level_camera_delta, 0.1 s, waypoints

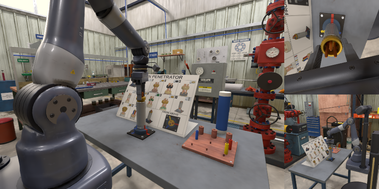R -6 127 633, 0 100 -1, -30 -1 -96, 46. Base. Camera 319, 0 18 98, 100 1 0

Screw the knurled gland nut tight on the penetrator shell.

R500500500501555500492 B500500499
